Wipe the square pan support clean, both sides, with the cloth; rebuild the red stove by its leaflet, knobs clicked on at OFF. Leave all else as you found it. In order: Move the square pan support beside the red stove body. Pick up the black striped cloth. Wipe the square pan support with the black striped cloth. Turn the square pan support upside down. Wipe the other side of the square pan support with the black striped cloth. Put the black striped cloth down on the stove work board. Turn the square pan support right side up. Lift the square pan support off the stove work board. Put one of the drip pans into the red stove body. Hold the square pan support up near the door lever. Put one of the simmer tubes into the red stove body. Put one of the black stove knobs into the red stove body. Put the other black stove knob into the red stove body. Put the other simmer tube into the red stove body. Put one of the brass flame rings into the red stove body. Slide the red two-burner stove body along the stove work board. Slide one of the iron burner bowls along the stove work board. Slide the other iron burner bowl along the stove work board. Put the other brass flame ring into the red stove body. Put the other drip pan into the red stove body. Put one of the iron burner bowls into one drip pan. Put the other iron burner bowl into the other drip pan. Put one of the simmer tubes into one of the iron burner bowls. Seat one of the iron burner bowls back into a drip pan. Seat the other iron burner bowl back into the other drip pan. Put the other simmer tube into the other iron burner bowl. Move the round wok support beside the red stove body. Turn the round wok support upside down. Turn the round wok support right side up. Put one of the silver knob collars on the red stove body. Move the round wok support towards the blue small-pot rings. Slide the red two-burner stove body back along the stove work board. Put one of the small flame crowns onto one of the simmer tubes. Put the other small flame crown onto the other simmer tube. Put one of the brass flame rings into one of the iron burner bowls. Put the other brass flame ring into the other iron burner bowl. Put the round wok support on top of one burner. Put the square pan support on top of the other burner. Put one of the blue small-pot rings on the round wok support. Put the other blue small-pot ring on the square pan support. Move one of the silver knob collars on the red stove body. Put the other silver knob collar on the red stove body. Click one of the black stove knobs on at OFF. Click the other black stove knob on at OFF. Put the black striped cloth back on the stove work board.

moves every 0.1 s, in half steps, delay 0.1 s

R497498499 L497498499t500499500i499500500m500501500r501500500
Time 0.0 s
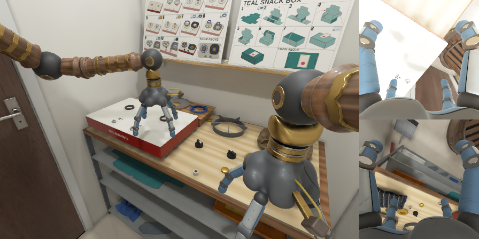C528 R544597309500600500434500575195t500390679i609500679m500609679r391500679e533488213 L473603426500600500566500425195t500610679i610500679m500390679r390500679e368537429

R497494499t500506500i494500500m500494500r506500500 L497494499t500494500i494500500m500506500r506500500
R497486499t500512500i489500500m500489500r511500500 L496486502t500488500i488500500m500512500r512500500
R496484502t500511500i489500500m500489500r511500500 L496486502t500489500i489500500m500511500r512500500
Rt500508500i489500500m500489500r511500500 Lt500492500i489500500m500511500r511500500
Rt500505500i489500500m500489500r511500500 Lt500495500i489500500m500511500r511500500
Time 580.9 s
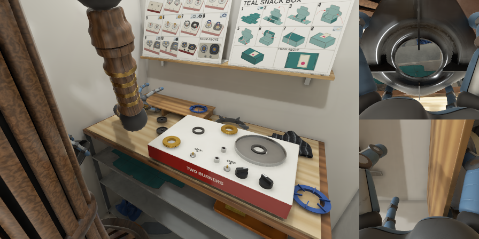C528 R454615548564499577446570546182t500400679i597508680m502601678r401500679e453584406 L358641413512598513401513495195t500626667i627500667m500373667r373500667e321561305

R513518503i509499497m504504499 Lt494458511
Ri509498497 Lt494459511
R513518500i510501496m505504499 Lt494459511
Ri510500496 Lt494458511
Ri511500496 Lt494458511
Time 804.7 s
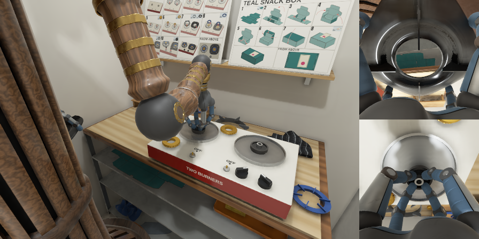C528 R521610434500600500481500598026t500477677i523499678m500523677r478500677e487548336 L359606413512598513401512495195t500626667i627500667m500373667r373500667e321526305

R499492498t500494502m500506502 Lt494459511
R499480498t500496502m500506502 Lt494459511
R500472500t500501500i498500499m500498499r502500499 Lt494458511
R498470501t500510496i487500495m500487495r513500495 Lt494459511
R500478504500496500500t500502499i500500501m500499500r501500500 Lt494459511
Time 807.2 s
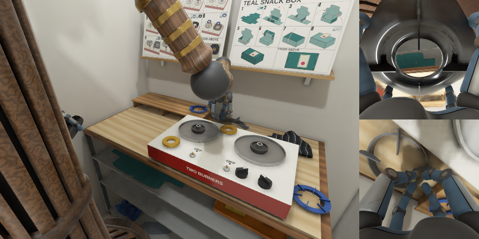C528 R554618474505600508427498568024t500478679i522500679m500522679r479500679e519537369 L359607413512598513401512495195t500626667i627500667m500373667r373500667e321526305

R499500498 Lt494458511
Lt494458511
Lt494459511
Lt494459511
Lt494459511
Lt494459511
R496496497 Lt494459511
Lt494459511
Lt494459511
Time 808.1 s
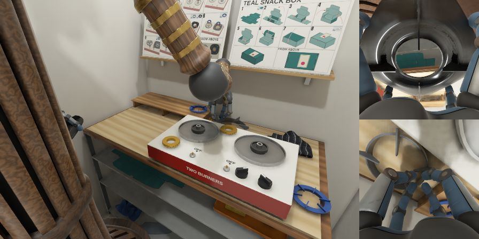C528 R554619473506599509427498568024t500478679i522500679m500522679r479500679e518538369 L359607413512598513401512495195t500626667i627500667m500373667r373500667e321526305

Lt494459511
R499498498 Lt494459511
Rt500501499i499500499m500499499r502500499 Lt494459511
R501500497498496501500t500504498i494500497m500494497r507500497 Lt494459511
R502506495496494502500t500501500i499500500m500499500r502500499 Lt494459511
R505512493495492503500t500503499i495500498m500495498r506500497 Lt494459511
R507518492493492504500t500507497i490500495m500490495r510500495 Lt494459511
R505520493493492504500t500499501i502500502m500502502r496500502 Lt494459511
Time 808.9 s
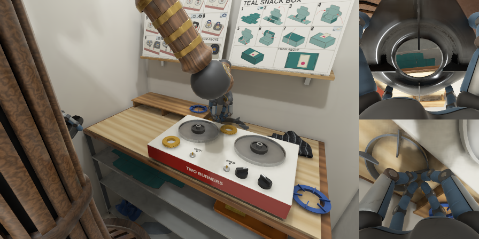C528 R554621473504600506424499565019t500481678i518500677m500519677r483500677e520536370 L359607413512598513401512495195t500626667i627500667m500373667r373500667e321526305

R504522494493492504500t500496502i506500503 Lt494459511
R500520496495496503500 Lt494459511i433499513
R499514498496500502500t500503501i498500501m500498501r502500501 Lt494459511
R499510498m500495500 Lt494459511m501564513
R499508498t500505500r505500500 Lt494459511
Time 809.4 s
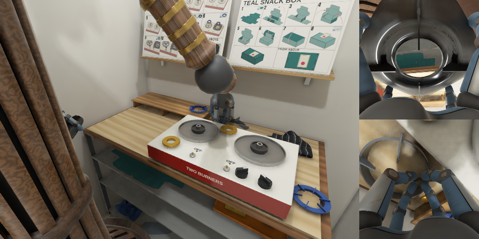C528 R555627472500600500421500561020t500480679i520500679m500520679r480500679e523534375 L359607413512598513401512495195t500626667i627500667m500373667r373500667e321526305

R496506497t500505497i493500496m500492496r508500496 Lt494459511
Rt500511493i484500490m500483490r517500490 Lt494459511
Rt500499500i501500500m501500500r500501500 Lt494459511
Rt500502499i498501499m501497498r504499498 Lt494459511
Rt500511494i485501491m501484490r517499490 Lt494459511
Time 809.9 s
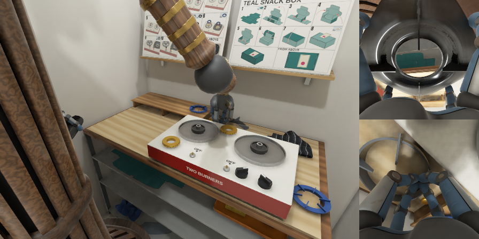C528 R555628471500600500421500561008t500486678i514499677m499513678r486501678e522534375 L359607413512598513401512495195t500626667i627500667m500373667r373500667e321526305

R499498498t500525484i467501476m501466474r534499474 Lt494459511
Rt500535472i454501457m501453455r547499455 Lt494459511
Lt494459511
Ri457502459r546498456 Lt494459511
Ri457502460 Lt494459511
R497494499 Lt494459511
R497486499503500496500 Lt494459511
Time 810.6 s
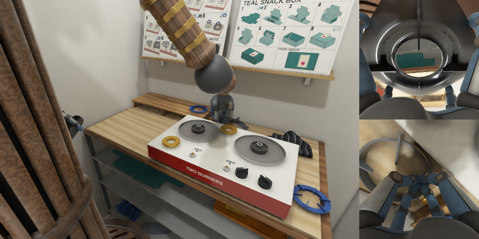C528 R555629471500600500421500561002t500489676i510499675m499511676r489501676e522534375 L359606413512598513401512495195t500626667i627500667m500373667r373500667e321526305

R498476501504500494500 Lt494459511
R498466501505500488500 Lt494459511
R499454498508500485500e487510471 Lt494459511
R496442497509500487500i458503460m502455457r546497456e486510469 Lt494459511
R495434498506500490500e495506473 Lt494459511
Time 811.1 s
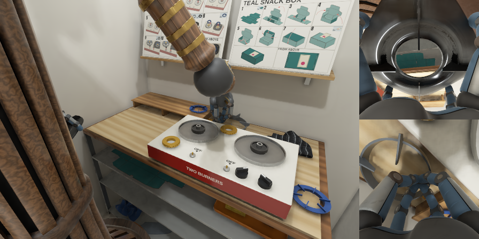C528 R556622472508600504421503562002t500489676i510499675m499511676r489501676e521536370 L359606413512598513401512495195t500626667i627500667m500373667r373500667e321526305

R495432498505500493500e502500477 Lt494459511
R495430498506500495500e502498479 Lt494459511
R495430498506500495500 Lt494459511
R495436498506500495500 Lt494459511
R495450498i458504461r546496456 Lt494459511
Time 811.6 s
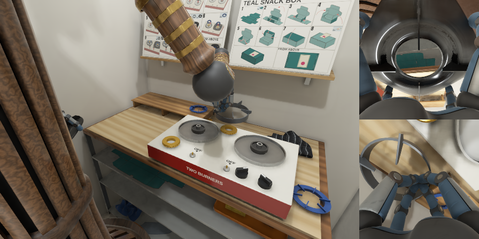C528 R555605472513599511422504562002t500489676i510499675m499511676r489501676e520536363 L359607413512598513401512495195t500626667i627500667m500373667r373500667e321526305

R495468498503500496500 Lt494459511
Lt494459511
R497494499 Lt494459511
Lt494459511
Lt494459511
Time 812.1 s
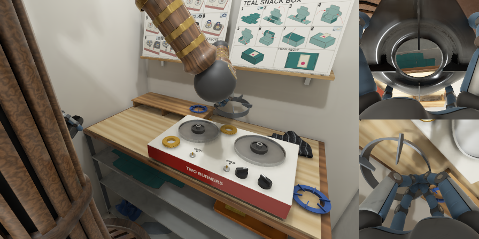C528 R555598472515598513422504562002t500489676i510499675m499511676r489501676e521536362 L359607413512598513401512495195t500626667i627500667m500373667r373500667e321526305

R494494496 Lt494459511
R485494497t499532473i458505461m503455457r546495456 Lt494459511
R470494498503500496500 Lt494459511
R451494496 Lt494459511
R434494493503500496500e461524484 Lt494459511
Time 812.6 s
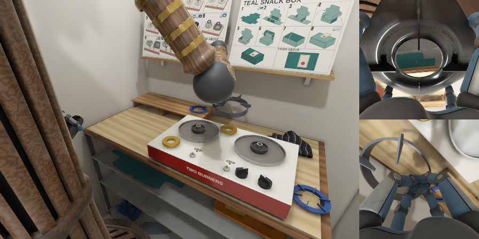C528 R552598472515598513422504562002t500489676i510499675m499511676r489501676e520536361 L359606413512598513401512495195t500626667i627500667m500373667r373500667e321526305

R419494492504500495500e452528482 Lt494459511
R410494490504500495500e452528480 Lt494459511
R408494491504500495500 Lt494459511m500564513
R409494493504500495500 Lt494459511
R407496494503500496500t499533472i458506461r546494455 Lt494459511
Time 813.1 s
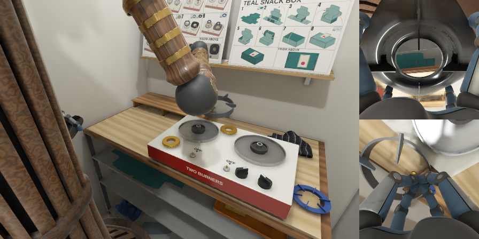C528 R531597471518597517422504562002t500489676i510499675m499511676r489501676e508543356 L359607413512598513401512495195t500626667i627500667m500373667r373500667e321526305

R407498498503500496500 Lt494459511
R407498503503500496500 Lt494459511
R407498507 Lt494459511
R405500512501500497500 Lt494459511
R404500518t499533472i459507462r546493455 Lt494459511
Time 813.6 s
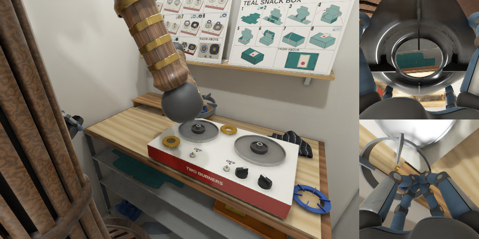C528 R506597471520596520422504562002t500489676i510499675m499511676r489501676e499547355 L359606413512598513401512495195t500626667i627500667m500373667r373500667e321526305

R406500519502498499500e469514527 Lt494459511
R406500519502498499500e467514528 Lt494459511
R405502517501500497500e459516530 Lt494459511
R405502517e453516531 Lt494459511
R406500519503500496500t499533472m504455457 Lt494459511
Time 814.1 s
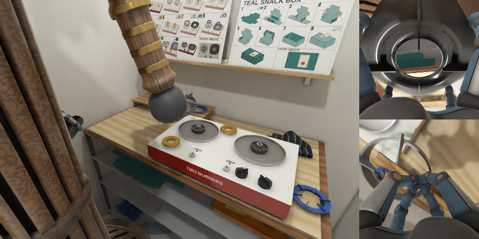C528 R481598477521596521422504562002t500489676i510499675m499511676r489501676e489552363 L359607413512598513401512495195t500626667i627500667m500373667r373500667e321526305

R406500519t499533472 Lt494459511
R408502518502498499500t499533472i459508462 Lt494459511
R407508516499494498500t499533472 Lt494459511
R410514517499490498500t499533472 Lt494459511
R412520516497488499500t499533472 Lt494459511
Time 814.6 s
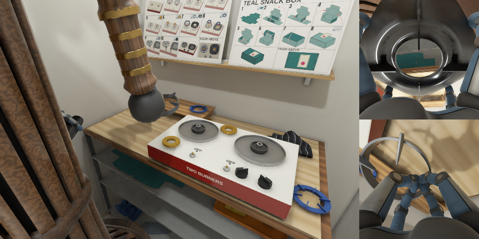C528 R456600482521595521421504561002t500489676i510499675m499511676r489501676e472556371 L359607413512598513401512495195t500626667i627500667m500373667r373500667e321526305

R414526517495484498500t499533472r546492454 Lt494459511
R416532516493480499500t499533472 Lt494459511
R420534514491480500500t498533472 Lt494459511
R429536510490482503500t498533472 Lt494459511
R445538506489486505500t498533472 Lt494459511
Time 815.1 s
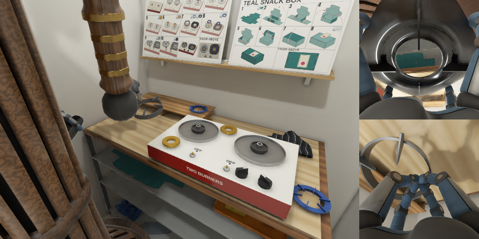C528 R432609487518597518412507547002t500489676i510499675m499511676r489501676e450556376 L359607413512598513401512495195t500626667i627500667m500373667r373500667e321526305

R462542501487490509500t498533472e443492516 Lt494459511
R480544497485494510500t498533472i459509463 Lt494459511
R489542492486498512500t498533472r546491454 Lt494459511
R497536495489500510500t498533472 Lt494459511
R500528496492500506500t498533472 Lt494459511
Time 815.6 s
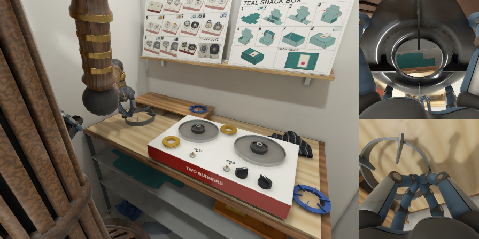C528 R422622488508600506408505539002t500489676i510499675m499511676r489501676e436554381 L358607413512598513401513495195t500626667i627500667m500373667r373500667e321526305

R500518496496500505500t498533472 Lt494459511
R501512497t498533472 Lt494459511
R504506498t498533472i459510463 Lt494459511
R503502496502500499500t498533472m505455457 Lt494459511
Rt498533472 Lt494459511
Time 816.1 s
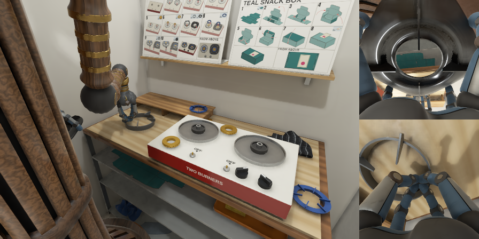C528 R422628487503600501408502539002t500489676i510499675m499511676r489501676e434554383 L359607413512598513401513495195t500626667i627500667m500373667r373500667e321526305

Rt498533472 Lt494459511
Rt498533472 Lt494459511
Rt498533472r546490454 Lt494459511
R500500500498500501500t499521485i473507480m503470477r532497476 Lt494459511
Rt500504498i495501497m501494497r506498497 Lt494459511
Rt500499500i501500500m500501500r499500500 Lt494459511
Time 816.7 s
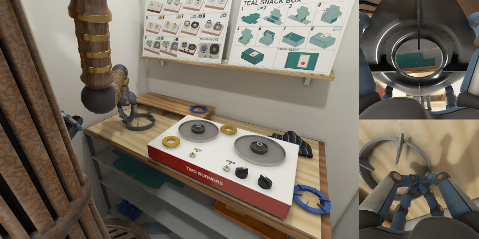C528 R422628487503600501408502539002t500489676i510499675m499511676r489501676e434554384 L359607413512598513401513495195t500626667i627500667m500373667r373500667e321526305

R501496497502500499500t500499500 Lt494459511
Rt500499499i501501499m501501499r499499499 Lt494459511
Rt500499499i502501499m501501499r499499499 Lt494459511
Rt500492500i509501501m501508500r492499500 Lt494459511
Rt500489501i512501502m502511501r490499501 Lt494459511
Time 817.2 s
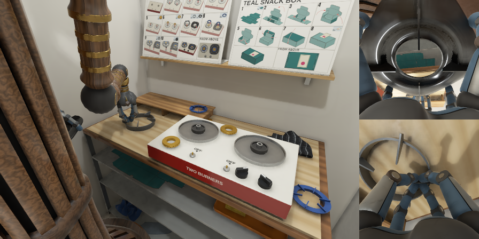C528 R422628487503600501408502539009t500486677i513499676m498514677r485501677e435554383 L359607413512598513401513495195t500626667i627500667m500373667r373500667e321526305

Rt500491502i510501503m501509502r491499502 Lt494459511
Ri505500502 Lt494459511
R501496497t500499501 Lt494459511
R501486497 Lt494459511
R501474497 Lt494459511
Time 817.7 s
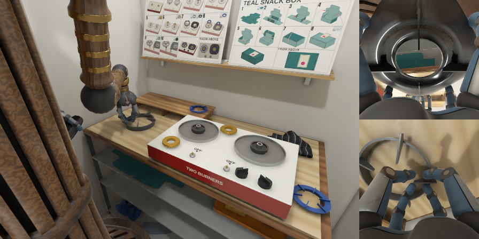C528 R422628487503600501408502539030t500475679i525500678m500524678r475500678e434554383 L359607413512598513401513495195t500626667i627500667m500373667r373500667e321526305

R501460497 Lt494459511
R501456497 Lt494459511
R501464497 Lt494459511
R501476497e489498501 Lt494459511
Lt494459511
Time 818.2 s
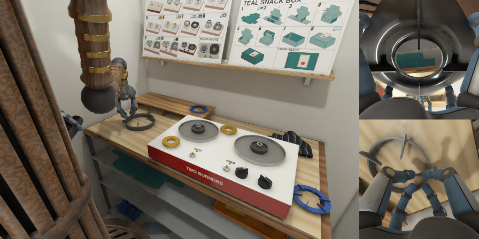C528 R422619487503600501408502539030t500475679i525500678m500524678r475500678e435554383 L359607413512598513401513495195t500626667i627500667m500373667r373500667e321526305

Lt494459511
Lt494459511
R502498499 Lt494459511
Lt494459511
R501498497500502500500 Lt494459511
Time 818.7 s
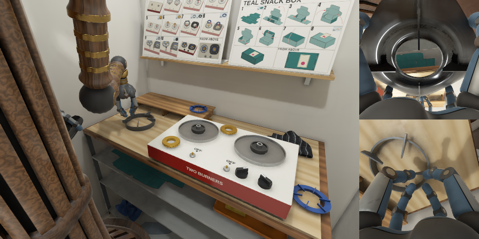C528 R422618487503600501408502539030t500475679i525500678m500524678r475500678e433553383 L359607413512598513401513495195t500626667i627500667m500373667r373500667e321526305

R499498498501506502500 Lt494459511
R496498502501508502500 Lt494459511
R495498503501512502500e499498507 Lt494459511
R493496504501518502500 Lt494459511
R491496505499522503500e500498509 Lt494459511
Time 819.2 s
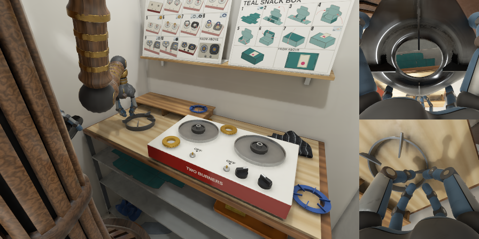C528 R421618488502600501411501546030t500475679i525500678m500524678r475500678e433553384 L359607413512598513401513495195t500626667i627500667m500373667r373500667e321526305

R488496506499524503500e499498512 Lt494459511i433500513
R490496507501528502500e499498512 Lt494459511
R488494508501530502500e497498513 Lt494459511
R488494511499534503500e497498515 Lt494459511
R488494513500536504500e497496517 Lt494459511
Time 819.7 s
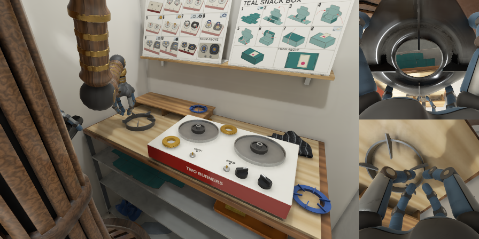C528 R417617490500600501426500567030t500475679i525500678m500524678r475500678e432553387 L359607413512598513401513495195t500626667i627500667m500373667r373500667e321526305

R489492514500540504500e500496518 Lt494459511
R490492516499542503500e501496520 Lt494459511
R490492516499542503500e501496520 Lt494459511
R491490518499544503500e501494520 Lt494459511
R494490519499546503500e502494521 Lt494459511
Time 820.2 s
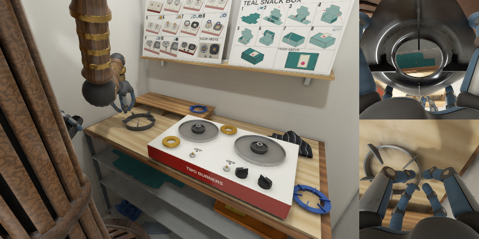C528 R414615495498600500458499591030t500475679i525500678m500524678r475500678e432551392 L359607413512598513401513495195t500626667i627500667m500373667r373500667e321526305

R497490520501546502500e505496522 Lt494459511
R498490521500548500500e506496521 Lt494459511
R499490521498548501500e507494523 Lt494459511
R503490519499546503500e507494523 Lt494459511
R505490518500546500500e508496520 Lt494459511
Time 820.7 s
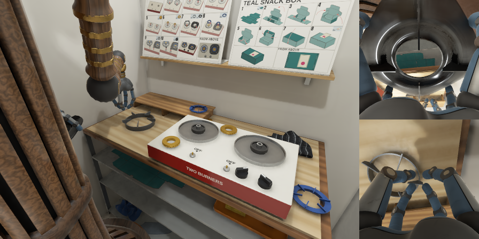C528 R413613501497600500501500600030t500475679i525500678m500524678r475500678e433550399 L358607413512598513401513495195t500626667i627500667m500373667r373500667e321526305

R507492519500546500500e511496521 Lt494459511i433499513
R509492518500544500500e511494521 Lt494459511
R511492517500542500500e510494520 Lt494459511
R510492515500538500500e510496520 Lt494459511
R512494514500536500500e512496519 Lt494459511
